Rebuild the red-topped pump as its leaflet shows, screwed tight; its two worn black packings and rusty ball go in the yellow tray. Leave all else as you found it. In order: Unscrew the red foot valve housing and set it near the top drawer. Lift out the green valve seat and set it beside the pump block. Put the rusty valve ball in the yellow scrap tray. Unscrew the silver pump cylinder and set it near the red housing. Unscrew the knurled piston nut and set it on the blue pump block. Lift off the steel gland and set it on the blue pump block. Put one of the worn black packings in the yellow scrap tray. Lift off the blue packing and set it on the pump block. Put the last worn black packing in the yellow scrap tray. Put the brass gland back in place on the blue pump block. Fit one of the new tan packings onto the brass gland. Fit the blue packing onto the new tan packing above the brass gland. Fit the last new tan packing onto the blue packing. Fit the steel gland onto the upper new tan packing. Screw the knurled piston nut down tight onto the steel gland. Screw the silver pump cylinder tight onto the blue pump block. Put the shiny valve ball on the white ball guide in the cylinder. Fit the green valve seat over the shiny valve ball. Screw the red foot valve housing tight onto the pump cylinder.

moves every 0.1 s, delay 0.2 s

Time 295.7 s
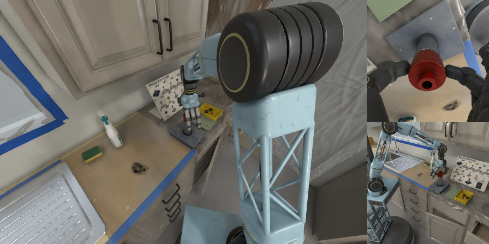C543 R509634403500600500534500406054t500459666i530594677m500536661r470595676e532513302 E510544

R500499500500495500500t500501499i500520487m500502504r500520488
R500499500500479500500i500516489r500516489
R501500500500462500500r500511491
R500500500500453500500i500507494m500499499r500507494
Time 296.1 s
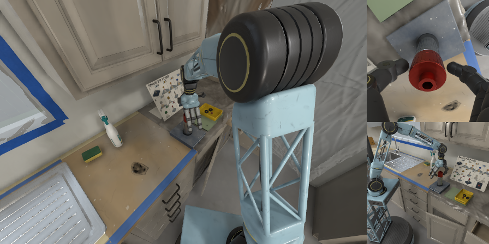C543 R509633403500600500538500408064t500456670i530614665m500543672r470615665e532513302 E510544

R500500500500452501500t500500499
R500499500500453501500i500503497r500502498
R501500500500453501500i500503497
R500500500500452500500i500503497
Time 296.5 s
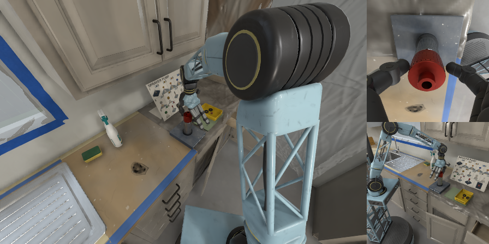C543 R509634403500600500586500448061t500457669i530620661m500541671r470624658e536513303 E510544

R500500500500452500500i500503497
R500499500500452500500i500503497
R500499500500452501500i500503497
R500500500500452501500
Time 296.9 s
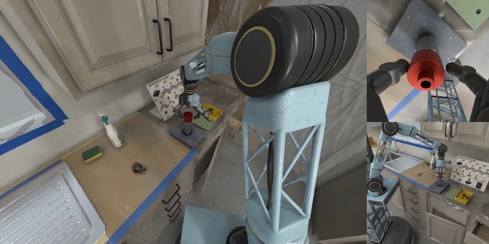C544 R509634403501600500599499512061t500457669i530619662m500541670r470624657e540513305 E510544

R500500500500453500500i500506494
R500500500500453500500
R500500500500453500500
R500500500500452501500
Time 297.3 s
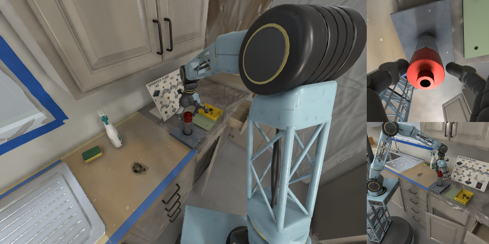C544 R509634403501600500570500571062t500456669i530618663m500541670r470624657e544513306 E510544

R500500500500452501500
R500499500500452500500
R500500500500453500500
R500500500500453500500
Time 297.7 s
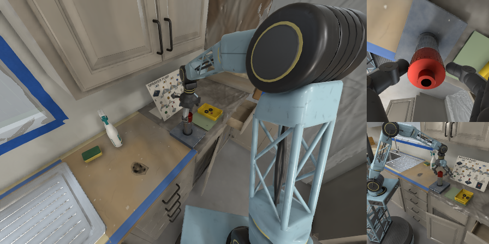C543 R509634404500600500511500599062t500456669i530619662m500541670r470624657e548514307 E510544

R501500500500453501500
R501500500500452500500
R500500499500452500500
R500500499500452500500
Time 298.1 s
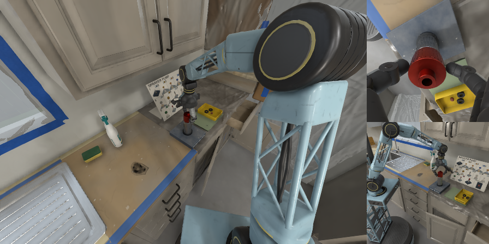C543 R509633404500600500447500585062t500456669i530619662m500541670r470624657e552514309 E510544

R500499500500453500500
R501500500500453500500
R500500500500452500500
R500500499500452500500e517504507
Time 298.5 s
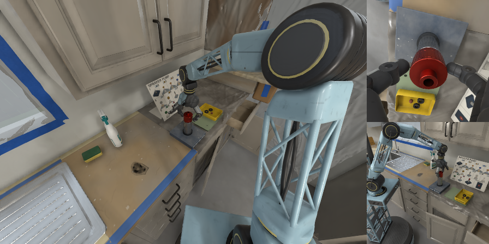C543 R509633403501600500406500534062t500456669i530619662m500541670r470624657e557515311 E510544

R500499500500452500500
R501500500500453500500
R500500500500452500500
R500500499500451500500
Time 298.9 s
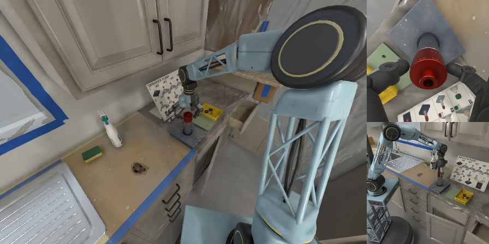C544 R509634403501600500405501468062t500456669i530619662m500541670r470624657e563516313 E510544

R500500500499450500500
R501500500500451500500
R500500500500451501500
R501500500500451501500
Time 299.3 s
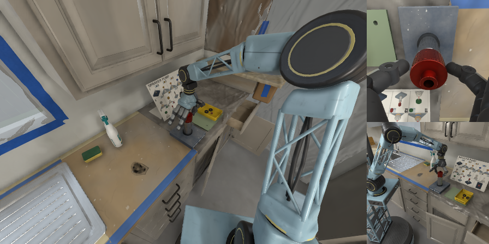C543 R509633403501600500447500415062t500456669i530619662m500541670r470624657e569519316 E510544

R501499500500450500500
R501500500500451500500t500504494m500497495
R500500499500452500500t500505492m500495492
R500500500500463500500m500495493
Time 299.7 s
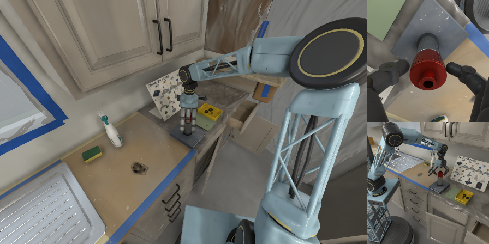C544 R509633403500600500513500401061t500457668i530619662m500541670r470624657e577522320 E510544

R500500500500480500500m500496494
Rt500497504m500500499
Rt500501505i500505496m500494499r500498502
Rt500507503i500501499m500488498r500496504
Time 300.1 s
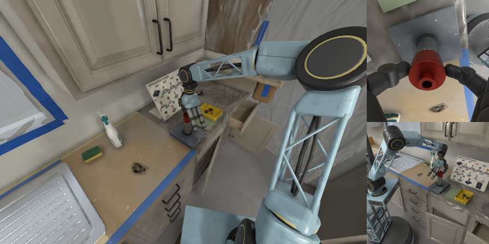C544 R509634403500600500553500415052t500460661i530619662m500536662r470624657e581525322 E510544

R500500500500504500500t500512499i500496503m500483495r500493506
R500500500500519500500i500493506r500492506
R500500500500535500500t500511494i500494505m500483491r500492506
R500500500500546500500i500496503r500492506
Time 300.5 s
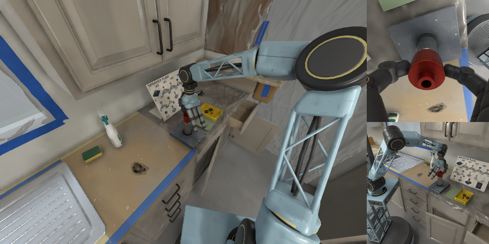C543 R509634403500600500550500413049t500461665i530615665m500534662r470619661e580524321 E510544

R500500501499549500500i500496503r500492505
R499499501499550500500t500510496m500484493r500492505
R500499501500550500500r500492505
R500499501500550499500i500499501r500492505
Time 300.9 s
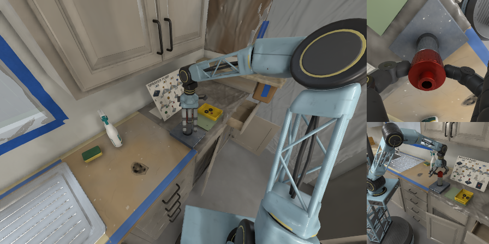C543 R509634403500600500490500401049t500462663i530609669m500534661r470609668e573520318 E510544

R500498502500550499500r500492504
R500499502500550500500r500492504
R501498502500550500500
R501499502500549500500
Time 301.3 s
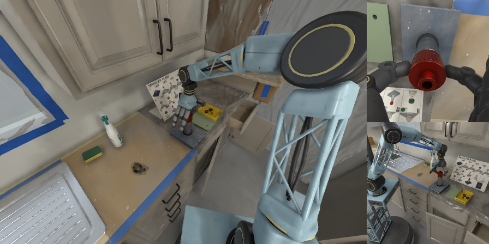C543 R509634403500600500428500430049t500462663i530607671m500535660r470600674e565517314 E510544

R501499502500548500500
R501499502500548500500
R502499503500548499500
R502499503500548499500
